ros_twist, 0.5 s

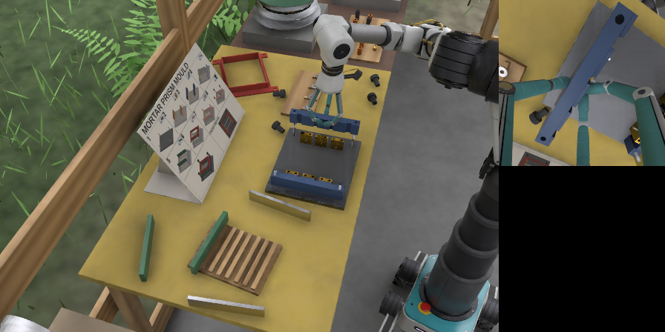R -7 -535 112, -1 -5 -100, 96 27 -2, 15, tips 0 -24 199, 6 6 197, -6 6 197. Base. Camera 1030 -74 1166, -54 -39 -74, -55 84 -4

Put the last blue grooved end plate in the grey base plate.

twist: {linear: {x: 0.001, y: 0.001, z: -0.031}, angular: {x: -0.01, y: 0.01, z: 0.00}}
gripper: {position: 0.019}
thumb: {thumb_x: 0.000, thumb_y: 0.000, thumb_z: 0.000}
index: {index_x: 0.000, index_y: 0.000, index_z: 0.000}
middle: {middle_x: 0.000, middle_y: 0.000, middle_z: 0.000}
cmd_vel: {linear: {x: 0.000, y: 0.000}, angular: {z: 0.000}}
